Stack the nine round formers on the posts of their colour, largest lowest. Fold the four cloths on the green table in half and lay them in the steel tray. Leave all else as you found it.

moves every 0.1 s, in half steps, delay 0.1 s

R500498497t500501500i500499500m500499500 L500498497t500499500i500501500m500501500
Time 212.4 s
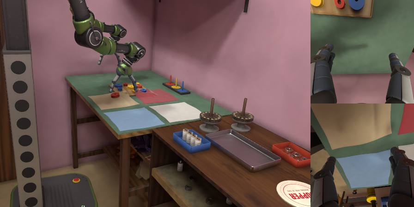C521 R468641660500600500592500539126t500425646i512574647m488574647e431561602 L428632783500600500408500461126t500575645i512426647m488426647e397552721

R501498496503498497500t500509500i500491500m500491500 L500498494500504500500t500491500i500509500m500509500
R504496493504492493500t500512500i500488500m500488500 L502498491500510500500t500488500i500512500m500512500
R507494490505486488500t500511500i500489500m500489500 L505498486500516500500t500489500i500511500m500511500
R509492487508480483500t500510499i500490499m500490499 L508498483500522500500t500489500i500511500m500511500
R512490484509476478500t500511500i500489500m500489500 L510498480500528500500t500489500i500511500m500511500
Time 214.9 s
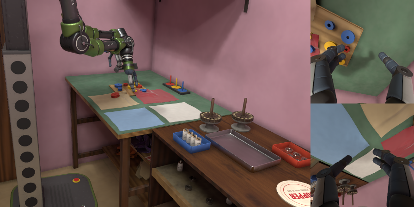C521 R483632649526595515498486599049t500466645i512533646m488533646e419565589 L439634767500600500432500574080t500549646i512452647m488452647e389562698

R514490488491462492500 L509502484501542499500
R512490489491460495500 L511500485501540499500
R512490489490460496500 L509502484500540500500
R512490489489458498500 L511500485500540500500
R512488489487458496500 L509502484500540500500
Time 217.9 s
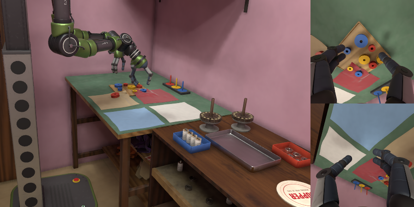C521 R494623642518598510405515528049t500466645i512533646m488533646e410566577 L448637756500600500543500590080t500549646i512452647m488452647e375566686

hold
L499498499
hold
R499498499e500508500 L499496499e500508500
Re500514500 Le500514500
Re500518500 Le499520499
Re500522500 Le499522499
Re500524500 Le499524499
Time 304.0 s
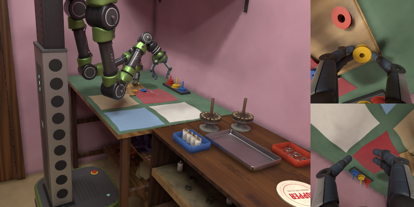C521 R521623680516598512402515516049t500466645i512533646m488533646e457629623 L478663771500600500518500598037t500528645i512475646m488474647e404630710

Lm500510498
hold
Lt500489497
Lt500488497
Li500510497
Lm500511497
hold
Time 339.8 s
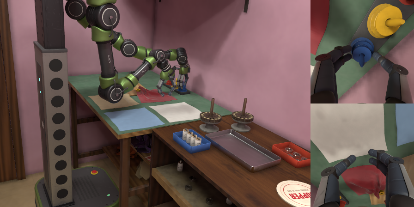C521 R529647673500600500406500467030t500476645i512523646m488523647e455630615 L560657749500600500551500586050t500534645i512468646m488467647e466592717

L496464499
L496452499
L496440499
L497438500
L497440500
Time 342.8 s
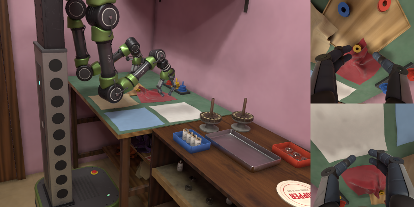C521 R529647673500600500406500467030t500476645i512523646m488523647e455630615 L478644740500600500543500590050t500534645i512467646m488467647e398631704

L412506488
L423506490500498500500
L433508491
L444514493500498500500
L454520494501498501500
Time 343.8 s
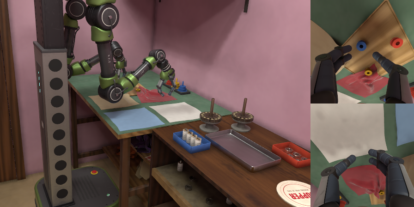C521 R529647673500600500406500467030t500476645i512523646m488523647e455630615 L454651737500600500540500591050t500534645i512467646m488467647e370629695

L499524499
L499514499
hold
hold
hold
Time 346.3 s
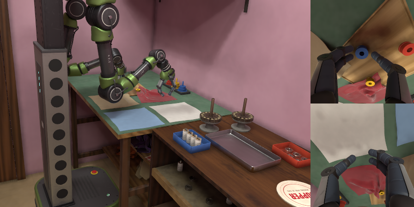C521 R529647673500600500406500467030t500476645i512523646m488523647e455630615 L453662736500600500540500591042t500530646i512472646m488472647e367628694

L499506499
L499504499
hold
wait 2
Lt500495500i500504500m500504500
Lm500505500
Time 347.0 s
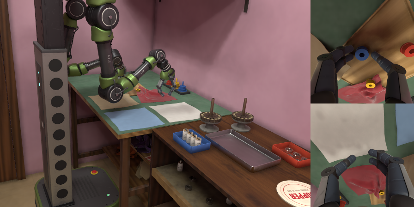C521 R529647673500600500406500467030t500476645i512523646m488523647e455630615 L453663736500600500540500591042t500530646i512472646m488472647e366628694

Lt500495500i500504500m500505500
Lt500495500i500504500m500505500
Lt500495500i500504500m500505500
Lt500495500i500504500m500505500
Lt500495500i500504500m500505500
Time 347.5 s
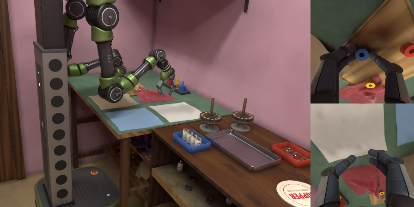C521 R529647673500600500406500467030t500476645i512523646m488523647e455630615 L453663736500600500540500591028t500523646i512477646m488478647e366628694

Lt500500499i500504501m500500499
Lt500498499i500499500m500501499
Lt500493498i500503499m500505499
Lt500488497i500506498m500509498
Lt500490497i500507498
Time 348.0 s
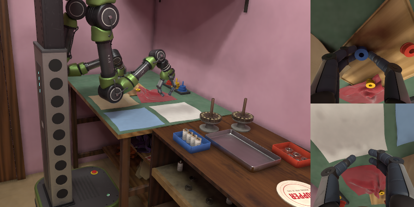C521 R529647673500600500406500467030t500476645i512523646m488523647e455630615 L453663736500600500540500591025t500520645i512479647m488479647e366628694

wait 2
L499492499
L499484499
L500468500
L500458500
L500448500500502500500
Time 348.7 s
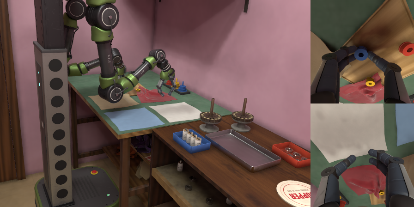C521 R529647673500600500406500467030t500476645i512523646m488523647e455630615 L453661736500600500540500591023t500520645i512479647m488479647e367628694

L500446500
L506450500
L513458501500502500500
L526466501
L539476505500504500500
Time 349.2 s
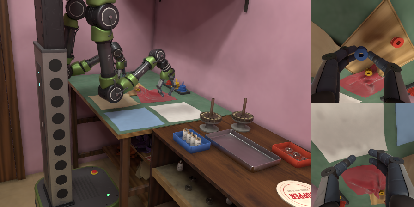C521 R529647673500600500406500467030t500476645i512523646m488523647e455630615 L454651737500600500541500591023t500520645i512479647m488479647e372629696

L553482504
L566486508
L578486509500502500500
L587486511499504499500
L593486511
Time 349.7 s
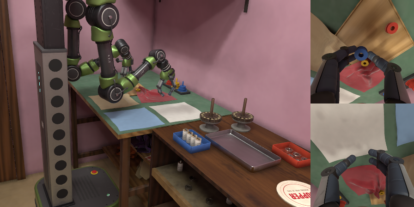C521 R529647673500600500406500467030t500476645i512523646m488523647e455630615 L464647738500600500543500590023t500519645i512479647m488479647e385631700

L595484510500504500500
L598484510500504500500
L597484512i500508497m500509497
L595484510500504497500
L595484510m500510497
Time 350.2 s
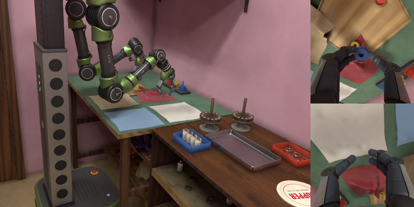C521 R529647673500600500406500467030t500476645i512523646m488523647e455630615 L487644741499600500546501589023t500520645i512479646m488479647e406630706

L595484510501504499500
L597484512500504500500
L597484512t500490496i500508497
L597484512499504499500t500488496i500509497m500511497
L595484510500504497500
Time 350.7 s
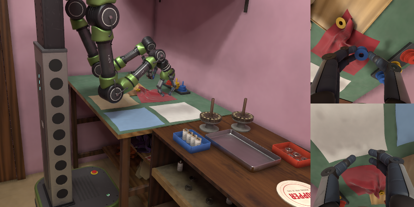C521 R529647673500600500406500467030t500476645i512523646m488523647e455630615 L508641743499600500548501588023t500520645i512480646m488480647e425624710

L595486510
L595488510501504499500m500511496
L597488512
L597492512
L597494512
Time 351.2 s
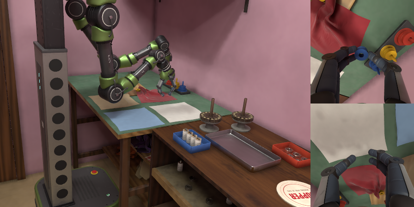C521 R529647673500600500406500467030t500476645i512523646m488523647e455630615 L527639745499600499550501587023t500520645i512480646m488480647e443615713

L591498512
L585498510
L576500509
L566500508
L553502507
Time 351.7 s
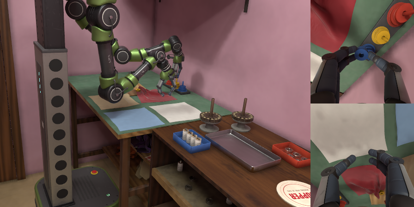C521 R529647673500600500406500467030t500476645i512523646m488523647e455630615 L549638748499600500551501586023t500520645i512480646m488480646e458601716

L543502506
L531508504
L521512503
L510516501
L504512501
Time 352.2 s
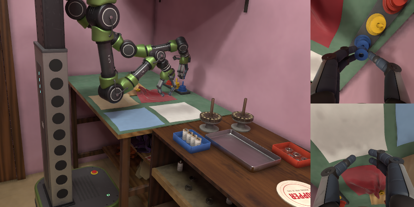C521 R529647673500600500406500467030t500476645i512523646m488523647e455630615 L559640749499600500551501586023t500520645i512480646m488480646e466592717

L500508500
hold
hold
hold
L496500499
L496504499
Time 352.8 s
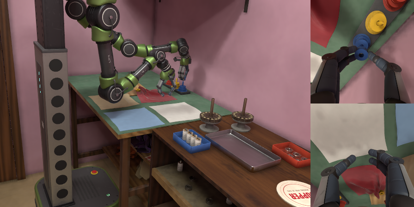C521 R529647673500600500406500467030t500476645i512523646m488523647e455630615 L560642749500600500551500586023t500520645i512480646m488480646e466592717

L496506499
L497508500
L497508500
L497508500
L497508500
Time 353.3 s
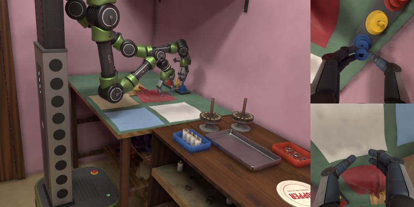C521 R529647673500600500406500467030t500476645i512523646m488523647e455630615 L560644749500600500551500586023t500520645i512480646m488480646e466592717

L497510500
L497510500
L497510500
L497510500
L497510500
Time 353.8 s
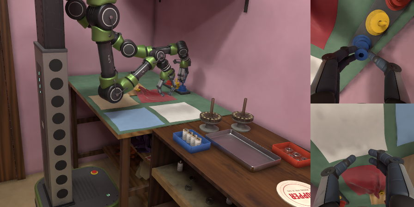C521 R529647673500600500406500467030t500476645i512523646m488523647e455630615 L560646749500600500551500586023t500520645i512480646m488480646e466592717

L496510499
L496510499
L497510500
L497510500
L497510500
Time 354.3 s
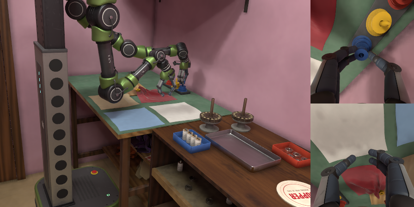C521 R529647673500600500406500467030t500476645i512523646m488523647e455630615 L560649749500600500551500586023t500520645i512480646m488480646e466592717

L497512500
L497512500
L497510500
L497508500
L497506500
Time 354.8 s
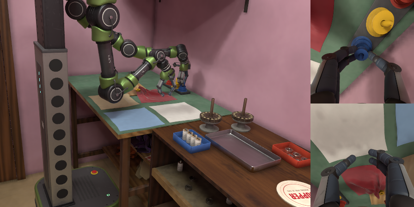C521 R529647673500600500406500467030t500476645i512523646m488523647e455630615 L560651749500600500551500586023t500520645i512480646m488480646e466592717

L497504500
L497502500
hold
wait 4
L496498499
hold
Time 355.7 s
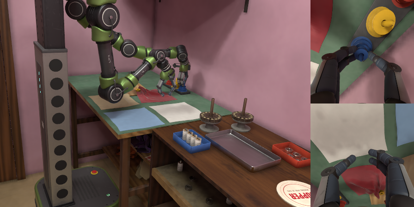C521 R529647673500600500406500467030t500476645i512523646m488523647e455630615 L560652749500600500551500586023t500520645i512480646m488480646e466592717

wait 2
Lt500494498i500505498m500506498
Lt500499500i500501500m500501500
Lt500502500i500498500m500499500
Lt500503500i500497500m500497500
Lt500503500i500496500m500496500
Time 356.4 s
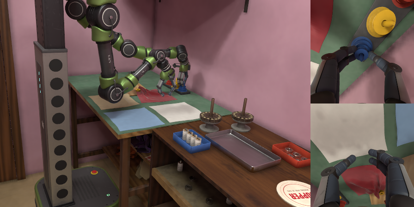C521 R529647673500600500406500467030t500476645i512523646m488523647e455630615 L560652749500600500551500586025t500521645i512479646m488479647e466592717

Lt500508500i500493500m500492500
hold
L497498500t500505500m500496500
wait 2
L497494500
L497486500
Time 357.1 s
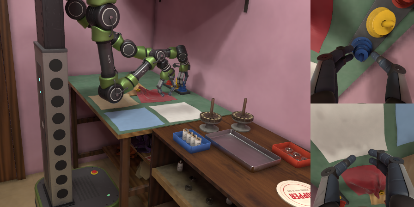C521 R529647673500600500406500467030t500476645i512523646m488523647e455630615 L560653749500600500551500586042t500530645i512472646m488471647e466592717

L497474500
L497462500
L496452499
L496446499
L493446499
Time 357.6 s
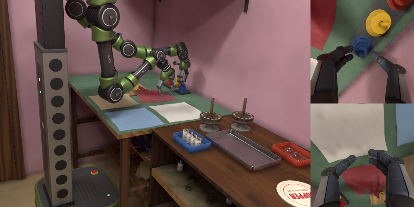C521 R529647673500600500406500467030t500476645i512523646m488523647e455630615 L560647750500600500551500586042t500530645i512472646m488471647e465593717

L489452501
L482464502
L470476503
L458486505
L445496507
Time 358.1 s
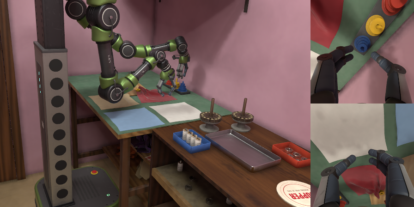C521 R529647673500600500406500467030t500476645i512523646m488523647e455630615 L557638750500600500551500586042t500530645i512471646m488471647e464595717

L431502511
L418506510
L406506512
L399508514
L393508517
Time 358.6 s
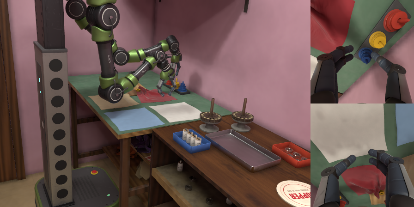C521 R529647673500600500406500467030t500476645i512523646m488523647e455630615 L542638752500600500551500586042t500530645i512471646m488471647e452607717

L392508516
L390508514
L390508514
L390508514
L390508514
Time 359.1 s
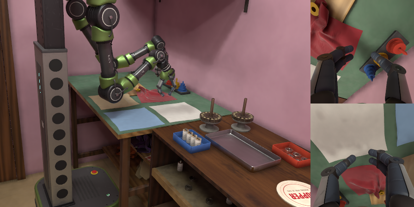C521 R529647673500600500406500467030t500476645i512523646m488523647e455630615 L520640755501600500551500586042t500530645i512471646m488471647e435619716

L390508514
L390508514
L392508516
L392508513
L392508513
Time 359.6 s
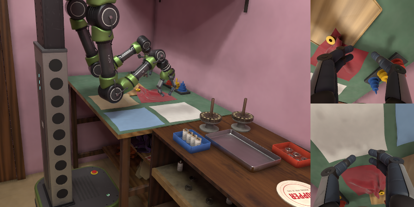C521 R529647673500600500406500467030t500476645i512523646m488523647e455630615 L499642759501600500551500586042t500530645i512471646m488471647e417627713

L394508513
L399508514
L406508512
L416508510
L427508510
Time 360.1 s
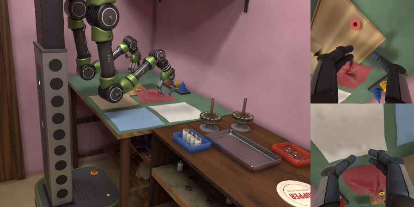C521 R529647673500600500406500467030t500476645i512523646m488523647e455630615 L474644762500600500551500586042t500530645i512471646m488471647e401631708

L440512508
L452518505
L462528503
L473538503
L483542501
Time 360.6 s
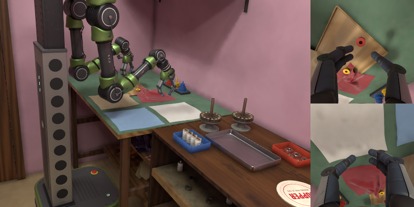C521 R529647673500600500406500467030t500476645i512523646m488523647e455630615 L461647764500600500551500586042t500530645i512471646m488471647e391631703

L492540500
L496534499
L499524499
L499514499
L499506499
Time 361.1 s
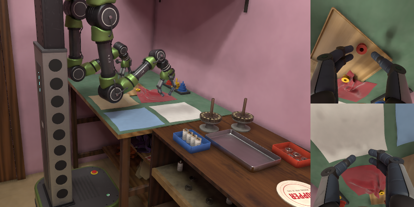C521 R529647673500600500406500467030t500476645i512523646m488523647e455630615 L459656764500600500551500586042t500530645i512471646m488471647e387631699

hold
L499500499
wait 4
L500500497
hold
hold
hold
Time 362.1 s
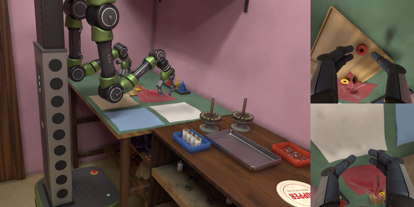C521 R529647673500600500406500467030t500476645i512523646m488523647e455630615 L460657764500600500551500586042t500530645i512471646m488471647e387631699

hold
L500502500
L501506499
L501510499
L500512497
L499512499
L499512499
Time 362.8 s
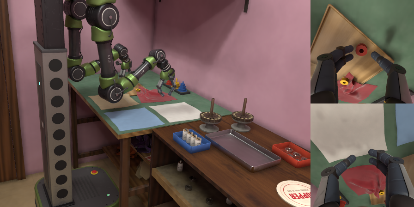C521 R529647673500600500406500467030t500476645i512523646m488523647e455630615 L460658764500600500551500586042t500530645i512471646m488471647e387631699

L499510499
L499512499
L499512499
L499512499
L499510499
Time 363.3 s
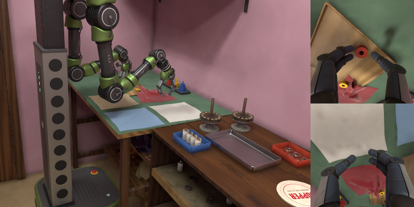C521 R529647673500600500406500467030t500476645i512523646m488523647e455630615 L460661764500600500551500586042t500530645i512471646m488471647e386631698

L499506499
L499504499
L499504499
hold
hold
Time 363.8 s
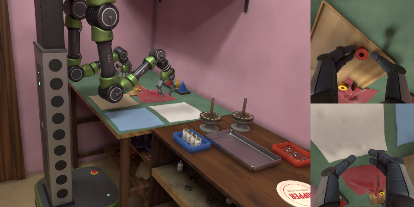C521 R529647673500600500406500467030t500476645i512523646m488523647e455630615 L460663764500600500551500586042t500530645i512471646m488471647e385631698

hold
Lt500496500i500503501m500504500
Lt500495500i500504501m500505500
Lt500495500i500504500m500505500
Lt500495500i500505500m500505500
Lt500495500i500506500m500505500
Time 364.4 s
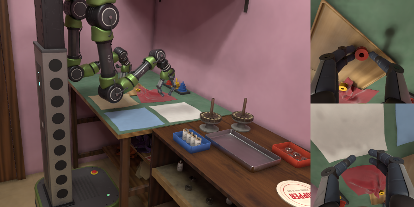C521 R529647673500600500406500467030t500476645i512523646m488523647e455630615 L460663764500600500551500586034t500526645i512475647m488475647e385631698

Lt500495500m500505500
Lt500498500i500505500m500505500
Li500501500m500501500
Lt500494498i500504498m500504498
Lt500489496i500507497m500508497
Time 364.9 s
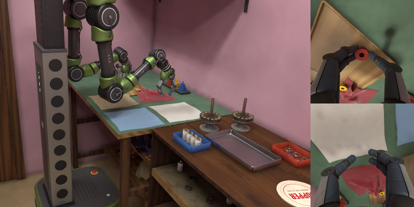C521 R529647673500600500406500467030t500476645i512523646m488523647e455630615 L460663764500600500551500586026t500522646i512479647m488479647e385631698

Lt500486494i500510496m500511496
Lt500487495
Lt500488496i500510497
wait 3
L500492500
L499482499
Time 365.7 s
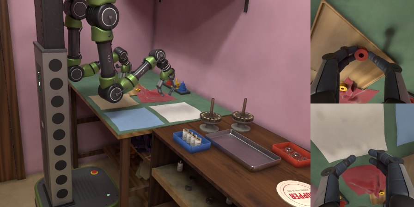C521 R529647673500600500406500467030t500476645i512523646m488523647e455630615 L460663764500600500551500586023t500520644i512480646m488480647e385631698

L499470499
L500460500
L503454500
L509454502
L517460502500502500500
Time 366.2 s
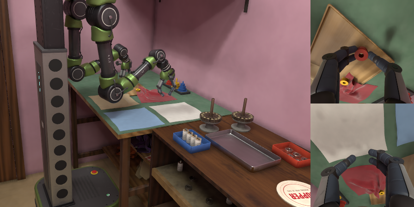C521 R529647673500600500406500467030t500476645i512523646m488523647e455630615 L460657764500600500551500586023t500520644i512480646m488480647e387631699

L527466506
L540472509
L552476511
L565478515
L576476517
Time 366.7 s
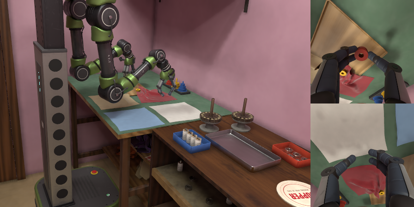C521 R529647673500600500406500467030t500476645i512523646m488523647e455630615 L467650766500600500551500586023t500520644i512480646m488480647e394631705

L583474521
L586474521
L589474521
R499498499 L589472521
L589472521
